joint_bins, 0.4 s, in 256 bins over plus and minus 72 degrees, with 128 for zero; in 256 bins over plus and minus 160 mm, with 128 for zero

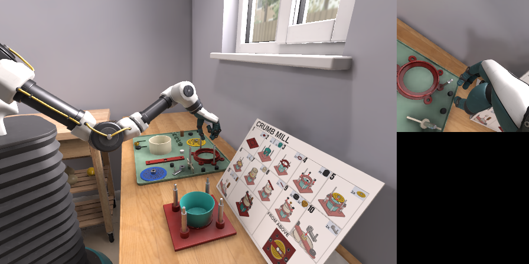R joints 38 22 77 2 -82 28, 591 -453 152, 0 0 -100, 81 -58 0, 22, tips 15 28 124, 24 65 125, 6 65 125, -10 41 66, -21 40 59. Torso joints 370. Base. Camera -78 -938 490, 73 58 -36, 63 -78 1

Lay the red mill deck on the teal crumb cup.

127 129 130 129 127 128 60 128 128 128 128 128 128 128 128 128 128 128 128 128 128 128 128 152 118 141
